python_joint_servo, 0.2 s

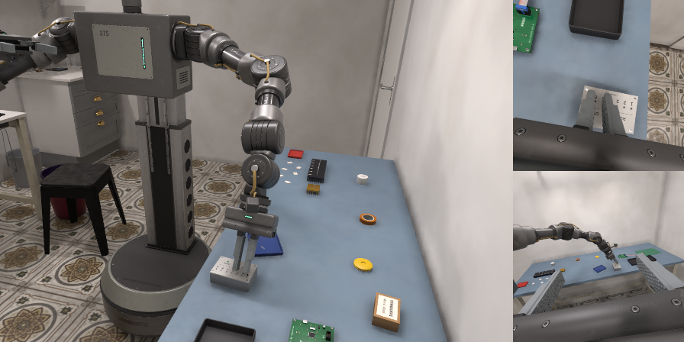R joints 50 37 -18 134 -57 6 -93, 434 -72 439, 16 99 -7, 98 -15 11, 110. L joints 78 55 -106 56 -33 8 -87, 663 580 50, 51 -5 -86, -9 -100 0, 13. Torso joints 762. Camera 1260 738 549, -89 -20 -40, -24 97 4
right.servo_j([0.871, 0.646, -0.309, 2.339, -0.988, 0.113, -1.629])
right.gripper.move(0.110)
left.servo_j([1.360, 0.958, -1.851, 0.976, -0.577, 0.140, -1.517])
left.gripper.move(0.013)
torso.move(0.762)

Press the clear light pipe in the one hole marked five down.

right.servo_j([0.873, 0.645, -0.310, 2.337, -0.989, 0.112, -1.630])
left.servo_j([1.347, 0.949, -1.853, 0.958, -0.570, 0.147, -1.520])
